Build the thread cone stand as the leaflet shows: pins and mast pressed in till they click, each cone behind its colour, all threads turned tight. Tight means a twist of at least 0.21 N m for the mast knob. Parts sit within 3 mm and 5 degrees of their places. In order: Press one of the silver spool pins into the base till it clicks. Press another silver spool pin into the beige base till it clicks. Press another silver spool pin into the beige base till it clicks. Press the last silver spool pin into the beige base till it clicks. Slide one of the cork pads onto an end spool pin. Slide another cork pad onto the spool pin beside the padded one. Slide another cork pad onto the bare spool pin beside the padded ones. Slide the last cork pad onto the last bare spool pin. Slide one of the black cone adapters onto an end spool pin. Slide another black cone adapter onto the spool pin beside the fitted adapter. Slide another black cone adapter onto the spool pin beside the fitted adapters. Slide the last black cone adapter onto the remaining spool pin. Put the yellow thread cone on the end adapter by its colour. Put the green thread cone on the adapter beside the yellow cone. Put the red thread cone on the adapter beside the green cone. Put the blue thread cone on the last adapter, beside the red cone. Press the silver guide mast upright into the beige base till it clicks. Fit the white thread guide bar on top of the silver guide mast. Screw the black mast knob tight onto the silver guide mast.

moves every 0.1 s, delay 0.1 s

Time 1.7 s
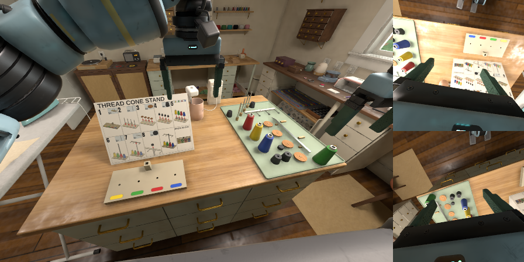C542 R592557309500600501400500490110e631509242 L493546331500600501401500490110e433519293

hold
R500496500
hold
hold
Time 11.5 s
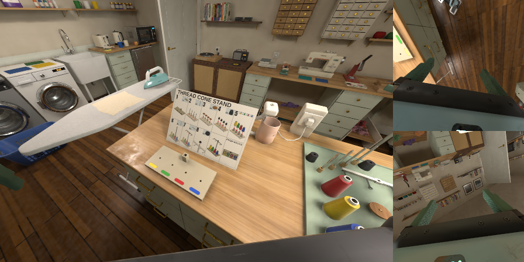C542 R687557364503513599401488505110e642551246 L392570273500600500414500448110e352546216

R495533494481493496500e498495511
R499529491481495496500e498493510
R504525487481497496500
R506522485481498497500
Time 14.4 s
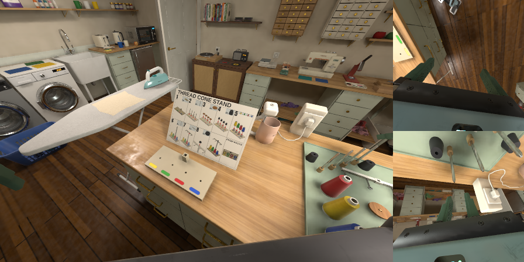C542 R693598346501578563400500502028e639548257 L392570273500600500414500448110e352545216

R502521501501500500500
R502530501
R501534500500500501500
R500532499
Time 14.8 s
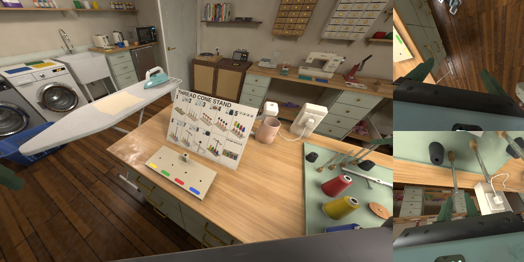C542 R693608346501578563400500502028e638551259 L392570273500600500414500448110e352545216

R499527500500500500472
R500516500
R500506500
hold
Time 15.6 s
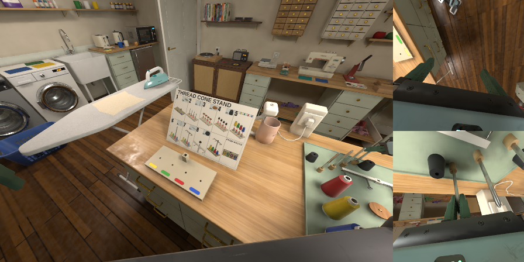C542 R693618346501578563400500502007e635557263 L392570273500600500414500448110e352545216

hold
R500485500
R500469500
R500456500
R500450500
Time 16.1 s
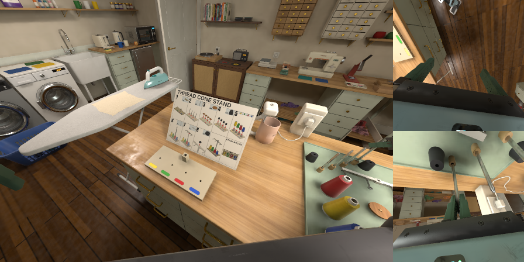C542 R693609346501578563400500501007e637553261 L392570273500600500414500448110e351545216

R498447500500499499500
R493447499500497499500
R480451497500493500500
R466459495500489500500
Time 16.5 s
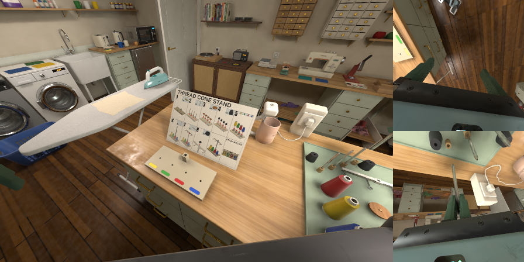C542 R690586346499578563400500498007e639546255 L392570273500600500414500448110e351545216

R455473494500485500500
R447487493500482500500
R443500493500480501500
R442507492500480501500
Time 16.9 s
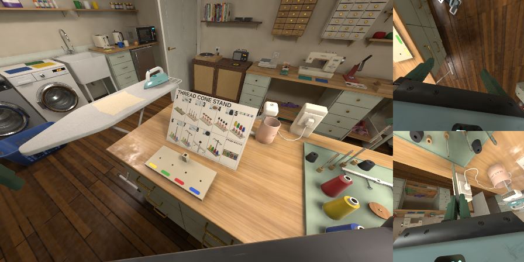C542 R670576343485578561403501475007e642547245 L392570273500600500414500448110e352545216

R443510492500480501500
R442511491499480501500
R442512491499480501500
R442513491500480501500
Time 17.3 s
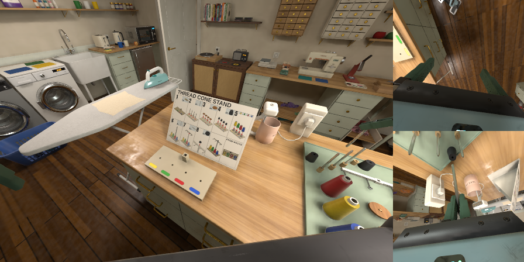C542 R645580340468578554415501448007e643551238 L392570273500600500414500448110e352545216

R443513491500480501500
R443512491499480501500
R442512491499480501500
R443512490500480501500
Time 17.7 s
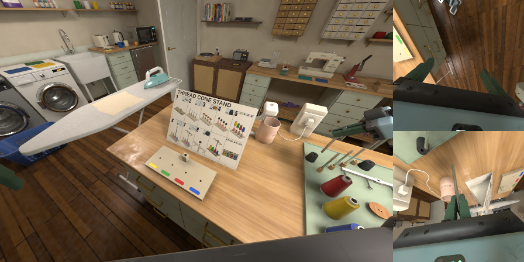C542 R620585337454578542433501425007e643552237 L392570273500600500414500448110e351545216

R444511490500480501500
R445511490499480501500
R445511490499480501500
R445511490500481501500e496490522
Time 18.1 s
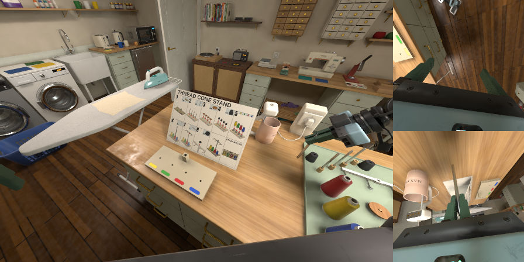C542 R595590333443578526459500409007e643550242 L392570273500600500414500448110e352545216

R446510490500481500500e494486526
R446510490500481500500e491484531
R446511489499481500500e488485533
R447509490500481501500e485487535
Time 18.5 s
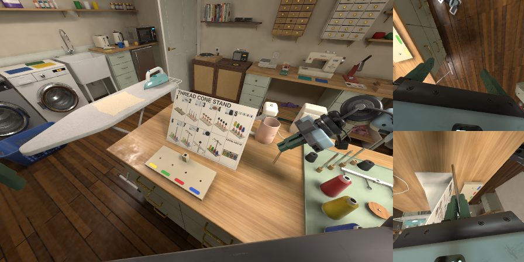C542 R571595329438578508487500401007e639545254 L392570273500600499414499448110e352545216

R447509490500481501500e480486539
R448511490499481501500
R448510490500481501500
R448511490500481500500
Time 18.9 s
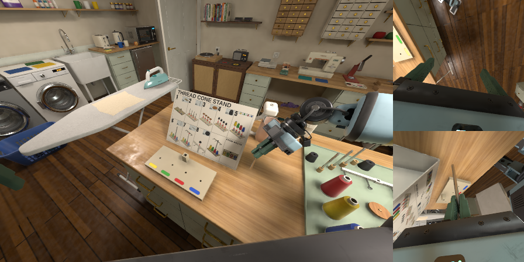C542 R547599324438578490516500401007e631539271 L392570273500600500414500448110e352545216

R448510490500481500500
R448509491500481501500
R448510491500481501500
R449511491500482500500
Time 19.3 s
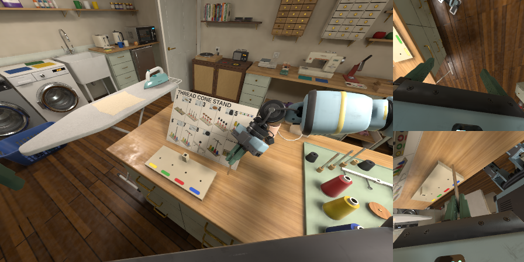C542 R524604320444578472545500411007e615538289 L392570273500600500414500448110e352545216

R451511491500482500500e451504531
R455511492500484501500
R467512494500488501500
R481513496500493500500
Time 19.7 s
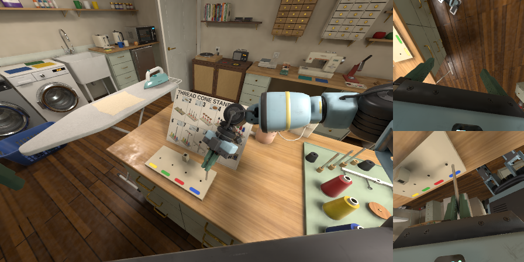C542 R503609317453578458566500425007e594541303 L392570273500600500414500448110e352545216

R492508499
R498502500500499500500
hold
hold
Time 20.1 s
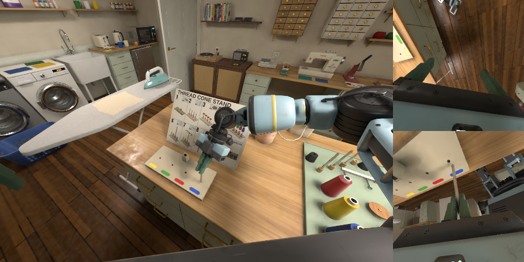C542 R499612316455578456570500428007e587544306 L392570273500600500414500448110e351546216

hold
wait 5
R500502503501500501500
R501504505
R501505505501500501500
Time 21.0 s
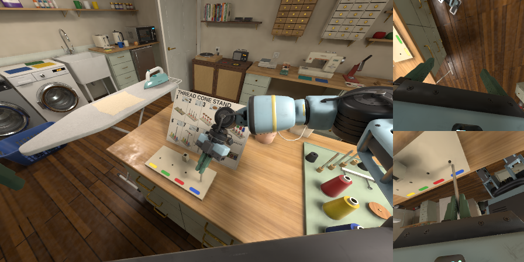C542 R499612317455578457570501428007e588544306 L392570273500600500414500448110e352546216

R500505505
R499504502501500500500
R498503500
R499504500
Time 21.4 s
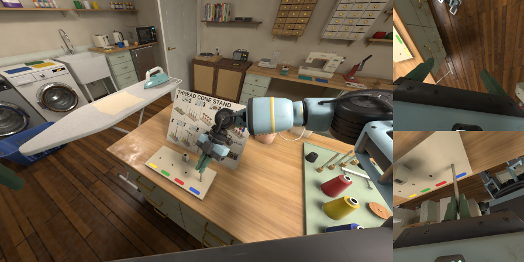C542 R499614318454578457570502429007e587545306 L392570273500600500414500448110e352546216

R500505500
R501506500
R500509500
R500512500
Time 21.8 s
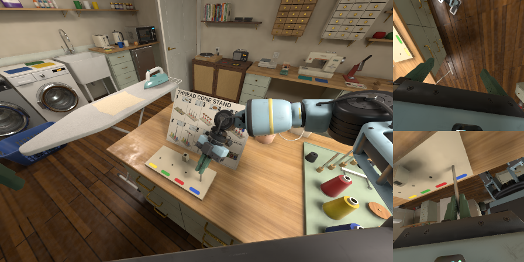C542 R499616319454578458570502428007e587546307 L392570273500600500414500448110e352546216

R500512500
hold
hold
R500503499
R500499499
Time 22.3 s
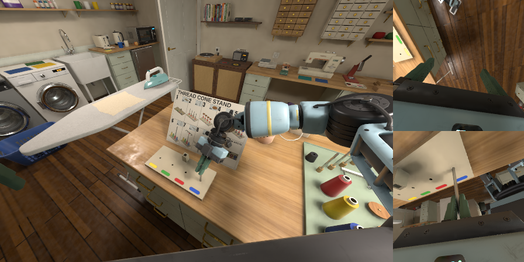C542 R499618319454578457570502428007e586548307 L392570273500600500414500448110e351546216

R501498500
hold
R500498500
hold
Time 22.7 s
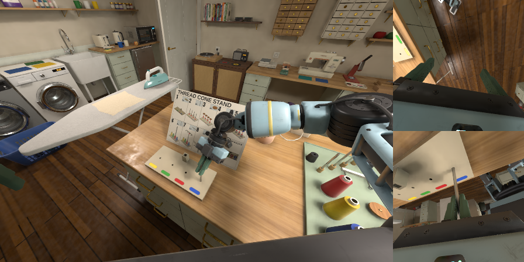C542 R499618318454578457570502428007e587547307 L392570273500600500414500448110e352546216

R500498500500500500519
hold
hold
hold
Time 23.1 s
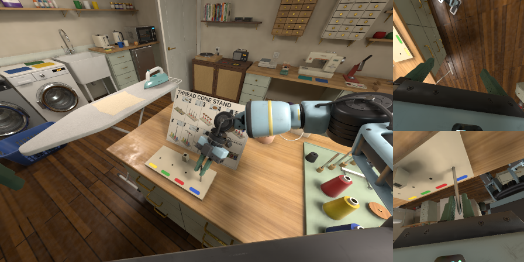C542 R499617318454578458570502428024e587547307 L392570273500600500414500448110e352546216

R501501501
R505501504
R508497507
R505481505
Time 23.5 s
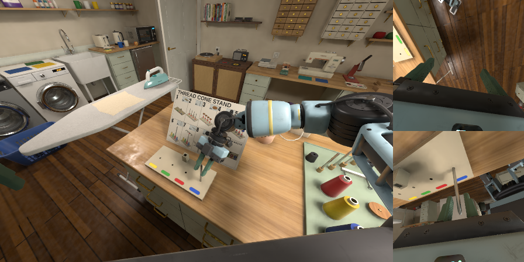C542 R500617319454578458570502428026e587547307 L392570273500600500414500448110e352546216

R502463502500500500503
R501452500
R501448500
R507447501501498500500
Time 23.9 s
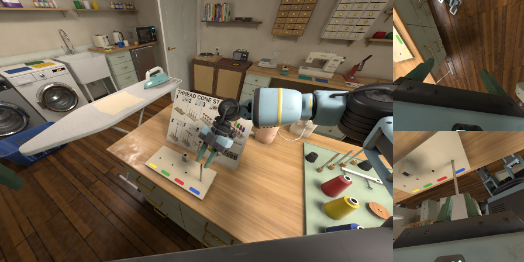C542 R502603320454578458570502428029e590540305 L392570273500600500414500448110e352546216

R515450502501495500500e508473491
R528458503501491500500e512480490
R540468504502486500500
R550481504502483500500
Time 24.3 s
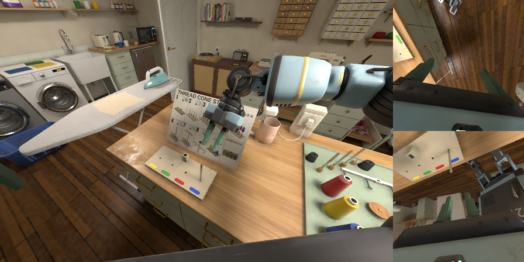C542 R508582321457579456575504434029e594530301 L392570273500600500414500448110e352546216

R555491505502482500500
R556501505502481501500
R556506505503481501500
R557508505503481500500e517504490
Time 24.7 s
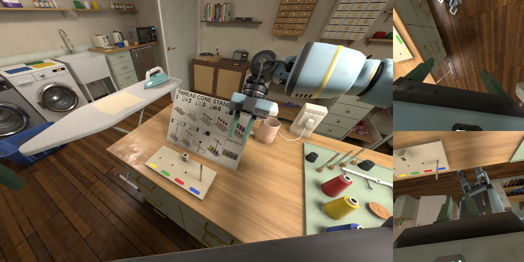C542 R531576322469581449590507456029e603530297 L392570273500600500414500448110e352546216

R557508506503481500500
R556509506502481500500
R557509506502481500500
R557509506503481500500e515503488
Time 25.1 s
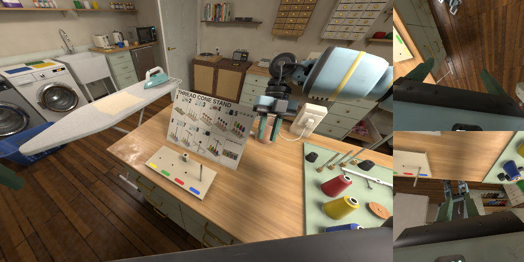C542 R556580325483583447598509483029e611533292 L392570273500600500414500448110e352546216

R557509506503481500500e512497489
R556509506503480500500e511496489
R556509507503481500500e510494489
R557508507503481500500e511497488
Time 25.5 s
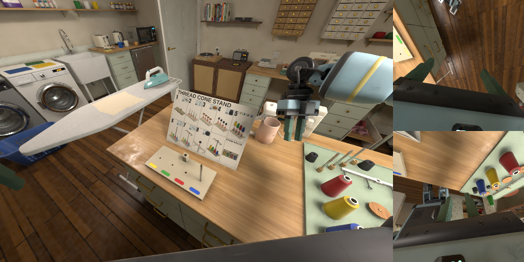C542 R581583327498586448599510513029e617533287 L392570273500600500414500448110e352546216

R557508507503481501500e512502488
R556509507503481501500e512504488
R556509507503481500500e511504489
R556508508503481500500
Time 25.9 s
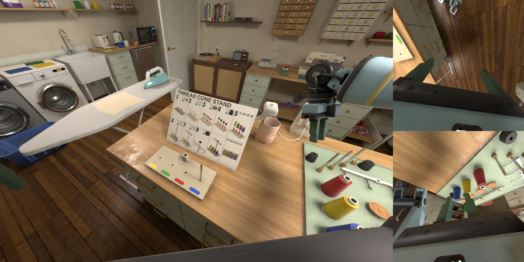C542 R606587330511588454591510540029e622533282 L392570273500600500414500448110e351546216

R556508508503481500500
R556510508503481500500
R556509508504480501500
R556509508504480501500
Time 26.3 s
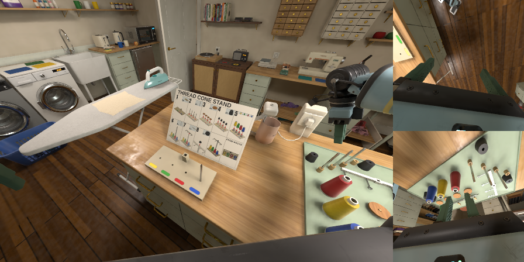C542 R631590333522590463576508565029e626535277 L392570273500600500414500448110e352546216

R556509508504481500500
R556509509503481500500
R555509509503481500500
R553509509504482500500
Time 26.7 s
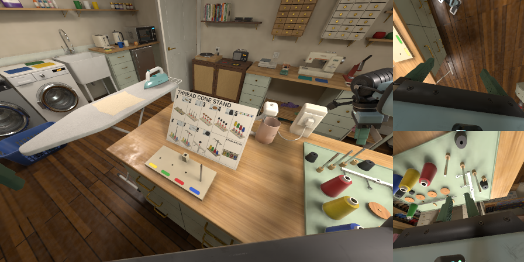C542 R655594336530592475554505584029e629538273 L392570273500600500414500448110e352546216

R548510508504483500500
R536512506502487500500
R522513504501492500500
R510508503501496499500
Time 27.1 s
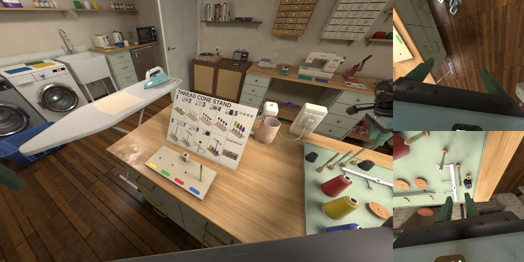C542 R675598339534593487533501594029e629542274 L392570273500600500414500448110e351546216

R503502502501498499500
hold
hold
R501501500
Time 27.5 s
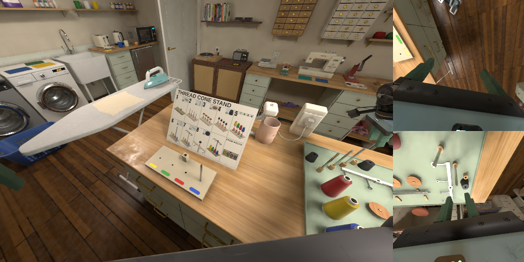C542 R678600339535593489529500596029e629543275 L392570273500600500414500448110e352546216

hold
hold
hold
R498509501
R497520502
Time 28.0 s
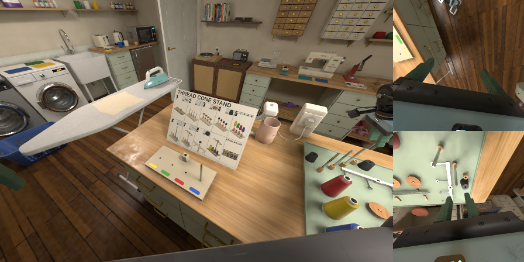C542 R678600339535593489529500596029e629543274 L392570273500600500414500448110e352546216

R498528502
R499532501
R499531500
R499526500500500500471
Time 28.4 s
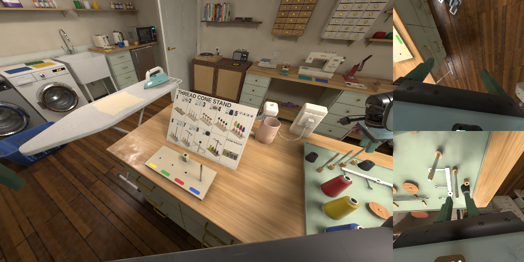C542 R677611340535593489530500596029e628547276 L392570273500600500414500448110e352546216

R500515500
R500505500
R500501500
hold
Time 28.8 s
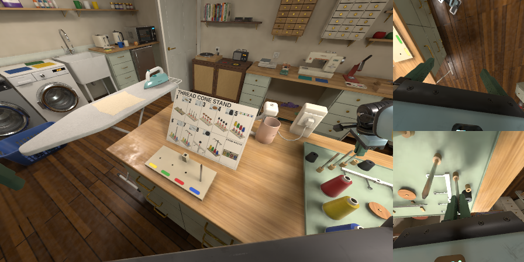C542 R677618340535593489530500595007e627550277 L392570273500600500414500448110e352546216

hold
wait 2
R500486500
R500470500
R500458500e503481495
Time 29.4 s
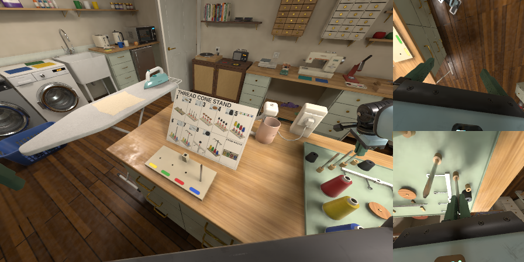C542 R677616340536593489529500596007e628549277 L392570273500600500414500448110e351546216

R498452500e502479496
R492449500500502500500e501478496
R485451499500505499500
R473458498499508499500
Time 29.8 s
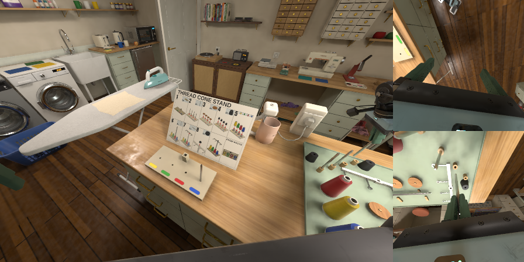C542 R675596340535593489530500595007e629540274 L392570273500600500414500448110e352546216

R462466497499511500500
R454477497500513500500
R449487496500514500500
R447495496500515500500
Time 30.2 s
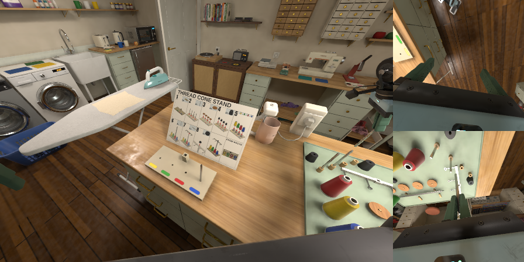C542 R660581339533593484544500590007e629534272 L392570273500600500414500448110e352546216

R446500496500515500500
R445503496500515500500
R445504496500515500500e492495511
R445504496500515500500e490493512
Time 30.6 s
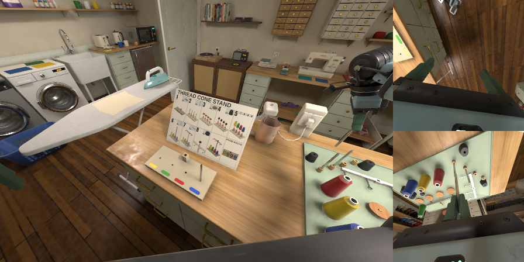C542 R636580337529593477563499577007e628533274 L392570273500600500414500448110e351546216

R445503496500515500500
R444504496500516501500
R444504496500516501500
R445503496500515500500
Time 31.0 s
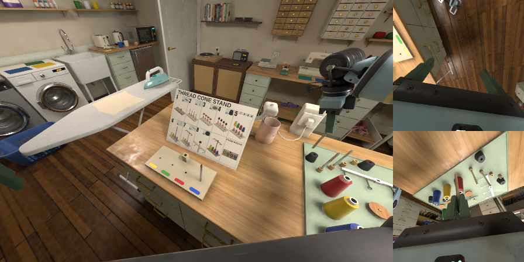C542 R612581336523593471579499561007e624531279 L392570273500600500414500448110e352546216

R445503496500515500500e484495516
R444504497500515501500e482494516
R444504497500515501500
R445502497500515500500
